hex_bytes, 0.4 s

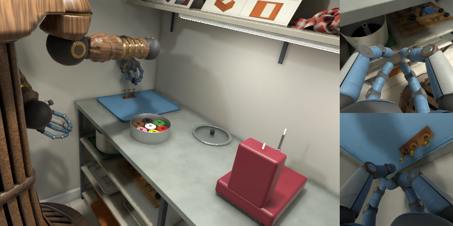R -173 563 1649, 27 94 21, -62 0 79, 10, tips 0 -15 179, -18 0 153, 0 15 179, -37 0 179. L -473 732 1217, 84 49 23, 52 -60 -61, 29, tips 0 25 178, 24 0 178, 0 -24 178, -24 0 178. Base. Camera 1495, 5 42 91, 99 -12 0

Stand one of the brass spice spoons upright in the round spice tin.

82680E851800800800F338008008007D88007AE800800800800800800800800800800800800D96800800800800800800800800800800800800800800800
